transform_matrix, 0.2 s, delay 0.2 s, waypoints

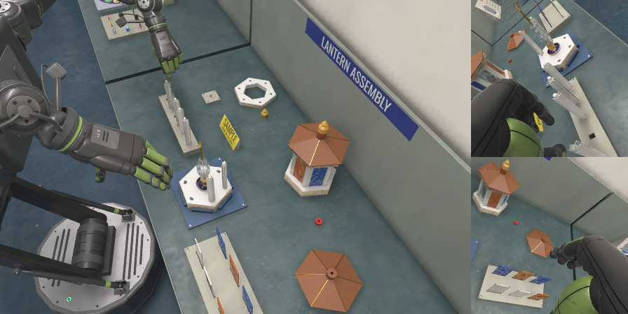R 399 -284 1201, 0 0 -100, 100 0 0, 96, tips 15 -12 123, 21 106 124, 4 106 125, -13 107 122, -28 104 102. L 412 296 951, 2 -5 -100, -36 93 -5, 14, tips 15 -26 125, 15 -67 125, 6 -43 74, -10 -40 66, -22 -39 60. Base. Camera 547 -664 1731, 6 60 -80, 100 -10 0
right matrix: 0.000 1.000 -0.002 0.399 1.000 0.000 0.001 -0.284 0.001 -0.002 -1.000 1.201; gripper: 0.096; thumb: 0.015 -0.012 0.123; index: 0.021 0.106 0.124; middle: 0.004 0.106 0.125; ring: -0.013 0.107 0.122; little: -0.028 0.104 0.102
left matrix: -0.932 -0.362 0.023 0.412 -0.363 0.930 -0.050 0.296 -0.003 -0.055 -0.998 0.951; gripper: 0.014; thumb: 0.015 -0.026 0.125; index: 0.015 -0.067 0.125; middle: 0.006 -0.043 0.074; ring: -0.010 -0.040 0.066; little: -0.022 -0.039 0.060
base: 0.000 0.000 0.000

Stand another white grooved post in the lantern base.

right matrix: 0.001 1.000 -0.001 0.399 1.000 -0.001 0.001 -0.285 0.001 -0.001 -1.000 1.201
left matrix: -0.949 -0.314 0.011 0.405 -0.314 0.948 -0.051 0.309 0.005 -0.051 -0.999 0.934; thumb: 0.014 -0.026 0.125
